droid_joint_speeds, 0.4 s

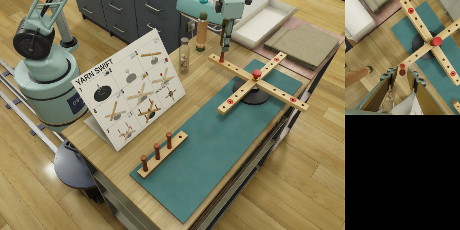R joints -29 36 91 0 52 3, 758 398 204, 1 0 -100, 44 -90 0, 36. Torso joints 254. Base. Camera 950 -652 995, -25 56 -79, 92 40 0

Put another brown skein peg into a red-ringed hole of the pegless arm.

[0.02, -0.05, -0.02, 0.00, 0.07, -0.02, 0.78, 0.000, 0.000, 0.000, 0.000]
